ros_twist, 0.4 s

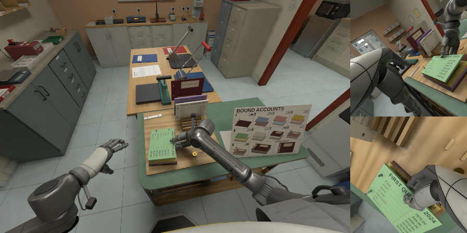R 531 -66 944, 15 91 -37, 19 -40 -90, 10, tips 19 51 131, 25 77 135, 7 78 137, -11 77 132. L 415 182 1063, 39 -23 -89, -76 46 -45, 104, tips 9 10 133, 25 -112 135, 6 -113 135, -11 -113 131. Base. Head -10 48. Camera 130 -12 1603, 66 -12 -74, -17 -98 0

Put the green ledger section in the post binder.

right_twist: {linear: {x: -0.001, y: -0.009, z: -0.003}, angular: {x: -0.11, y: 0.02, z: 0.00}}
right_gripper: {position: 0.016}
right_thumb: {thumb_x: 0.000, thumb_y: 0.000, thumb_z: 0.000}
right_index: {index_x: -0.003, index_y: 0.024, index_z: 0.002}
right_middle: {middle_x: 0.000, middle_y: -0.009, middle_z: -0.003}
right_ring: {ring_x: 0.000, ring_y: 0.000, ring_z: 0.000}
left_twist: {linear: {x: 0.000, y: 0.000, z: 0.000}, angular: {x: 0.00, y: 0.00, z: 0.00}}
left_gripper: {position: 0.104}
left_thumb: {thumb_x: 0.000, thumb_y: 0.000, thumb_z: 0.000}
left_index: {index_x: 0.000, index_y: 0.000, index_z: 0.000}
left_middle: {middle_x: 0.000, middle_y: 0.000, middle_z: 0.000}
left_ring: {ring_x: 0.000, ring_y: 0.000, ring_z: 0.000}
cmd_vel: {linear: {x: 0.000, y: 0.000}, angular: {z: 0.000}}
head: {pan: 0.00, tilt: 0.00}
